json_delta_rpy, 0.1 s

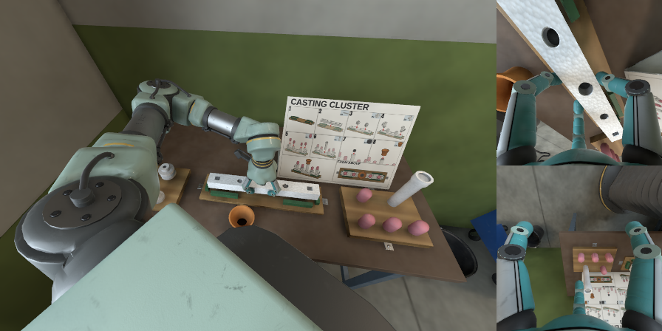R 400 -339 293, 0 0 -100, 0 100 0, 142, tips 0 -82 147, 71 41 147, -71 41 147. L 386 226 70, 8 1 -100, 86 50 8, 54, tips 0 37 147, 29 -18 146, -29 -18 146. Base. Head 38 51. Camera 85 47 614, 49 39 -78, 62 -79 0

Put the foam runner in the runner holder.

{"left": {"position": {"x": 0.2, "y": 0.2, "z": -0.6}, "grip": 0.27, "index": {"index_x": 1.1, "index_y": -0.8, "index_z": -0.1}, "middle": {"middle_x": -1.1, "middle_y": -0.8, "middle_z": 0.4}}}
